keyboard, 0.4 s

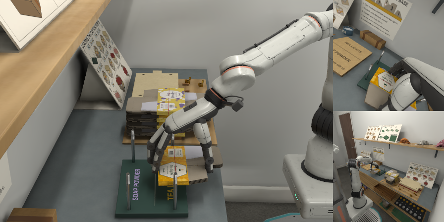R 50 667 1076, -3 99 -14, -100 -3 -3, 126, tips 21 -6 177, 30 141 179, 5 141 178, -18 141 173, -39 139 150. Base. Camera 759, 0 42 91, 100 -1 0

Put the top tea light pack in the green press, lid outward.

> f46 s1 x15
